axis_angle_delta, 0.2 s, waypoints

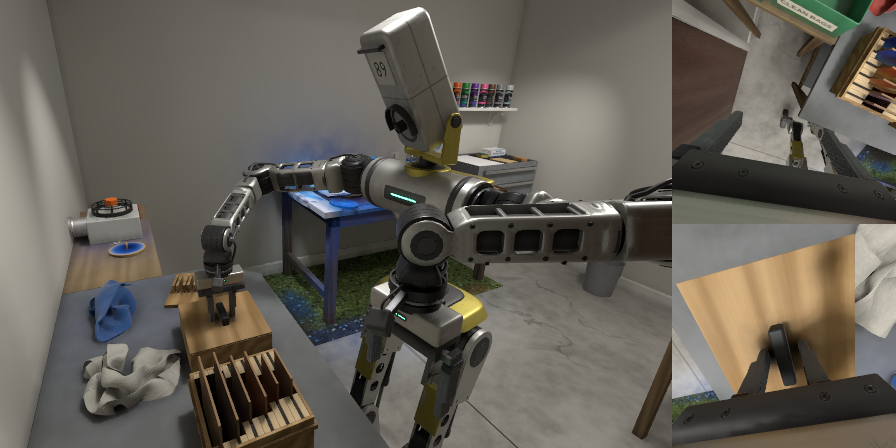R 433 -283 85, 0 0 -100, 98 -19 0, 40. L 400 280 281, 0 0 -100, 0 -100 0, 110. Base. Camera 737 530 650, -59 -72 -35, -78 62 4

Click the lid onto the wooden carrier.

right position: 0.0 0.0 0.0; gripper: 0.2
left position: 0.0 0.0 0.0
base: 0.0 0.0 0.0
